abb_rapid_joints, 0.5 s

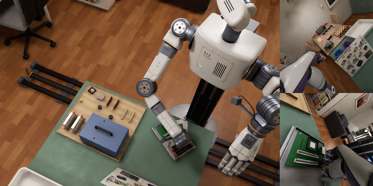R joints 51 4 -95 74 89 -103 -154, 302 9 38, -28 16 -95, -70 -70 9, 10, tips 15 34 125, 24 58 126, 7 58 126, -10 40 66, -22 39 59. L joints 109 54 -66 104 82 -102 47, 522 259 603, 0 0 -100, -100 0 0, 96, tips 15 12 123, 21 -106 124, 4 -106 125, -13 -107 122, -28 -104 102. Torso joints 782. Base. Camera 954 171 1487, -42 -30 -86, -62 79 3
T_ROB_R: MoveAbsJ [51.5,4.2,-95.1,74.2,89.0,-102.7,-154.4], vmax, fine, tool0;
T_ROB_R: g_MoveTo 9.7;
T_ROB_R: Set_thumb [14.8,33.7,125.1];
T_ROB_R: Set_index [23.9,58.4,126.3];
T_ROB_R: Set_middle [6.7,58.5,126.3];
T_ROB_R: Set_ring [-9.6,40.0,65.9];
T_ROB_R: Set_little [-21.7,39.2,59.3];
T_ROB_L: MoveAbsJ [108.9,53.9,-65.8,103.6,81.8,-101.5,46.7], vmax, fine, tool0;
T_ROB_L: g_MoveTo 96.0;
T_ROB_L: Set_thumb [15.1,12.0,123.1];
T_ROB_L: Set_index [21.1,-105.7,124.2];
T_ROB_L: Set_middle [4.0,-106.2,125.3];
T_ROB_L: Set_ring [-12.5,-106.9,121.5];
T_ROB_L: Set_little [-28.1,-104.4,102.2];
Set_torso [782.5];
Set_base [0.0,0.0,0.0];

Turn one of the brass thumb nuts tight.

T_ROB_R: MoveAbsJ [42.8,21.2,-83.0,88.2,92.1,-80.0,-122.5], vmax, fine, tool0;
T_ROB_R: g_MoveTo 0.0;
T_ROB_R: Set_thumb [17.0,51.7,118.4];
T_ROB_R: Set_index [22.1,49.0,122.2];
T_ROB_R: Set_middle [5.7,50.4,121.7];
T_ROB_R: Set_ring [-9.6,40.3,62.1];
T_ROB_R: Set_little [-20.5,40.2,56.1];
T_ROB_L: MoveAbsJ [108.9,54.1,-65.7,103.8,81.9,-101.5,46.7], vmax, fine, tool0;
Set_base [-0.1,0.1,0.0];
